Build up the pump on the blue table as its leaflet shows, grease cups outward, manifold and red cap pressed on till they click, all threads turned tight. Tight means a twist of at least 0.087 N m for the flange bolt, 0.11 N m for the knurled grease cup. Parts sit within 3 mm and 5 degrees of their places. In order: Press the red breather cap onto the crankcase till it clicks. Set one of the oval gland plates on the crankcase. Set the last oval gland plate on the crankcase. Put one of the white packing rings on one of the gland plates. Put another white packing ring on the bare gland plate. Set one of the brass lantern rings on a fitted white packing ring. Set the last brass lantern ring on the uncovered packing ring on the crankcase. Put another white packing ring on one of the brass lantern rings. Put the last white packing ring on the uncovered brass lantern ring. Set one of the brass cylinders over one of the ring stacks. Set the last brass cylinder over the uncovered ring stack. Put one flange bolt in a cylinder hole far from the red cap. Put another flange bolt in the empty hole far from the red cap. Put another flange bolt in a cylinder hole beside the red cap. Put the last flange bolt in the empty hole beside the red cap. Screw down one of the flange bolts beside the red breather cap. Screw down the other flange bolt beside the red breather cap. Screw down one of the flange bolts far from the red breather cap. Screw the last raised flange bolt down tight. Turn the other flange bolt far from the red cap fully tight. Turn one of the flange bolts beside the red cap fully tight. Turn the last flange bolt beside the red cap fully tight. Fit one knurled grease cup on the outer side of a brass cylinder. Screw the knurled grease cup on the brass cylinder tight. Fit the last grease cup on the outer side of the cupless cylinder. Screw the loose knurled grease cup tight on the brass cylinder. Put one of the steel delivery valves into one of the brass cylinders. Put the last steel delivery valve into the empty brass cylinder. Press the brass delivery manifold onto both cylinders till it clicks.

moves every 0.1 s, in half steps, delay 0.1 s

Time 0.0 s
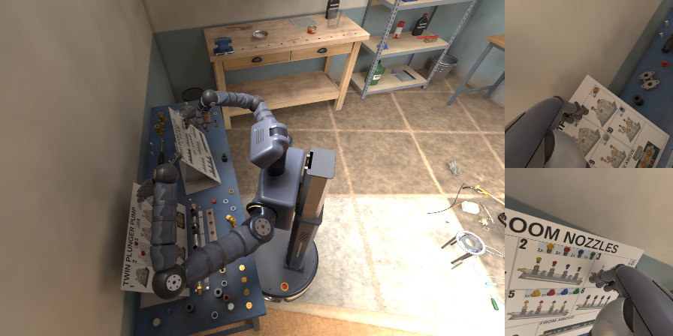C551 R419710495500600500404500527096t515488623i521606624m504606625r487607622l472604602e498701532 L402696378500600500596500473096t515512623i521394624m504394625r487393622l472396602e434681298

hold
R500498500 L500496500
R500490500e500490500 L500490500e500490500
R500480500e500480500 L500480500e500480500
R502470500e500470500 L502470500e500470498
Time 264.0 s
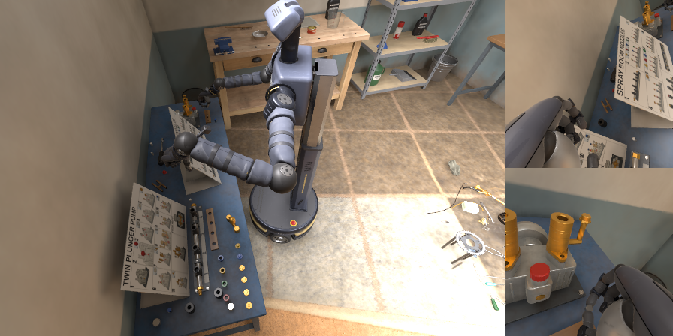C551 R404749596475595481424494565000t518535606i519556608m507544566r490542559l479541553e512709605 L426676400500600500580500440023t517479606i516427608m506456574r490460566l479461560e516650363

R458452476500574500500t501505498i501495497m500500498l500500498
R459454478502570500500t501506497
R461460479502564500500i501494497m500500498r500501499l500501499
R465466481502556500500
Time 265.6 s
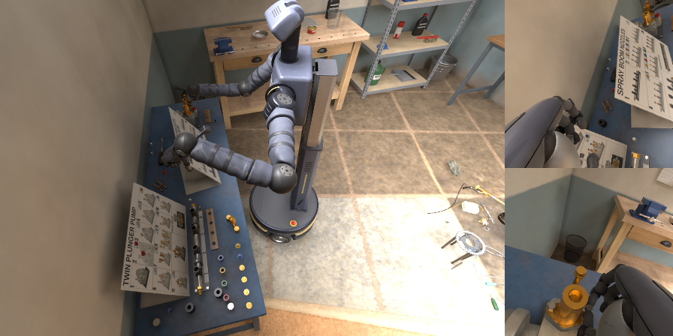C551 R388738589469595506499493600000t518535606i519555608m507544565r490542558l479541553e482706576 L426676400500600500580500440023t517479606i516427608m506456574r490460566l479461560e516650363

R500510498
R500506500
R500506500
R500504500
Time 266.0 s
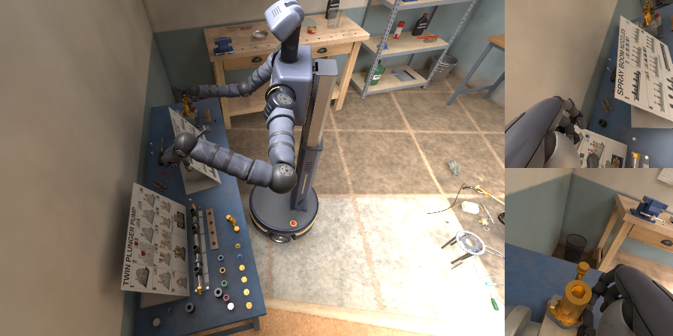C551 R388740589469595506499493600000t518535606i519555608m507544564r490543557l478541552e483706576 L426676400500600500580500440023t517479606i516427608m506456574r490460566l479461560e516650363

hold
hold
hold
R500502500
R500506502
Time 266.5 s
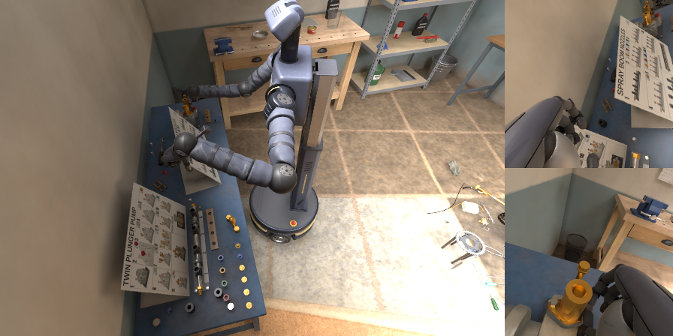C551 R388740589469595506499493600000t518535606i519555608m507544564r490543557l478541552e483706576 L426676400500600500580500440023t517479606i516427608m506456574r490460566l479461560e516650363

R500508500
R500506500
R500504500
Rt500504499m500500499l500501499
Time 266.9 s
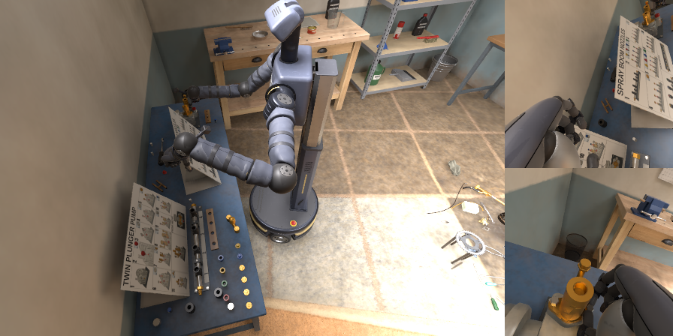C551 R388741589469595506498493600000t518535606i519555608m507544564r490543557l478541552e483706575 L426676400500600500580500440023t517479606i516427608m506456574r490460566l479461560e516650363

hold
Rr500500499
Rt500503499i500497499
Rt500501500i500499500r499500500
Rt500499500i500501500r500500501
Rt500498500i500502500
Rt500496501i500503499
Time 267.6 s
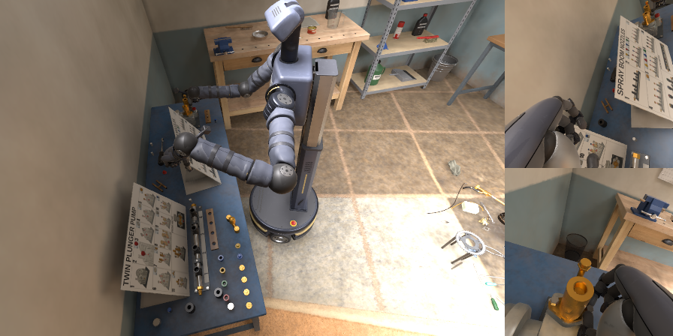C551 R388741589469595506499493600002t517533606i519557608m507544564r490543557l478542551e483706575 L426676400500600500580500440023t517479606i516427608m506456574r490460566l479461560e516650363

Rt501495501i500504500
Rt500496500i499506500m500499505r500498503l500500503
Rt500499499m500499507r500499504l501498505
R500498500m499499507r499500504l501497504
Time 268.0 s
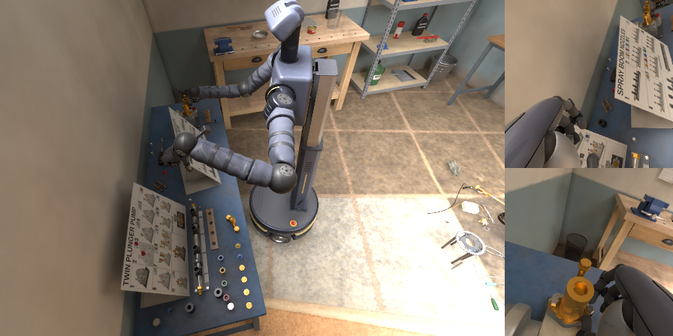C551 R388741589469595506499493600009t518529606i518563608m507543568r490541560l478541554e483706575 L426676400500600500580500440023t517479606i516427608m506456574r490460566l479461560e516650363

R500488500t500502500m499500506r500500504l501498504
R500478500t500501500r500500502l500499504
R502484500r500500502l500500503
Rr500500502
